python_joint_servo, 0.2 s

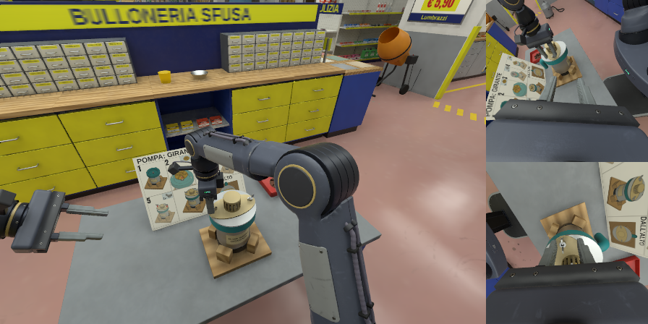R joints -31 41 -9 72 -12 76 124, 522 -40 238, 0 0 -100, 99 -12 0, 40. L joints 32 10 16 94 36 85 44, 423 210 348, 8 -86 -51, -91 15 -40, 40. Torso joints 461. Camera 57 -21 740, 78 -21 -60, -25 -97 0
right.servo_j([-0.538, 0.723, -0.163, 1.253, -0.217, 1.321, 2.168])
right.gripper.move(0.040)
left.servo_j([0.566, 0.181, 0.273, 1.640, 0.632, 1.477, 0.765])
left.gripper.move(0.040)
torso.move(0.461)

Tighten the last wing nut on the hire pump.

right.servo_j([-0.539, 0.780, -0.144, 1.166, -0.219, 1.356, 2.115])
